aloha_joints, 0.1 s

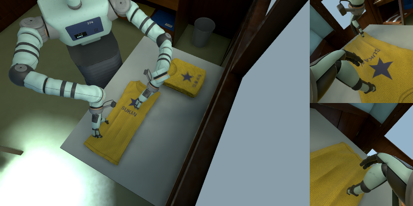R joints 110 43 -99 86 -147 91 -81, 671 -125 57, 17 12 -98, 68 -73 3, 64, tips 13 1 105, 17 77 105, 3 78 105. L joints 69 45 -35 81 112 -83 3, 614 112 58, -14 -16 -98, -49 87 -7, 63, tips 13 -1 104, 18 -77 105, 3 -78 105. Torso joints 128. Base. Camera 1009 -8 912, -38 20 -91, 45 89 1
[1.205, 0.787, -0.606, 1.416, 1.963, -1.448, 0.057, 0.79, 0.013, -0.001, 0.104, 0.018, -0.077, 0.105, 0.003, -0.078, 0.105, 1.927, 0.756, -1.729, 1.498, -2.560, 1.596, -1.410, 0.79, 0.013, 0.001, 0.105, 0.017, 0.077, 0.105, 0.003, 0.078, 0.105, 0.128, 0.000, 0.000, 0.000]

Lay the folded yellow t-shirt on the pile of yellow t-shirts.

[1.273, 0.716, -0.629, 1.291, 1.970, -1.468, 0.034, 0.79, 0.013, -0.001, 0.104, 0.018, -0.077, 0.105, 0.003, -0.078, 0.105, 1.948, 0.729, -1.737, 1.570, -2.590, 1.653, -1.328, 0.79, 0.013, 0.001, 0.105, 0.017, 0.077, 0.105, 0.003, 0.077, 0.105, 0.128, 0.000, 0.000, 0.000]
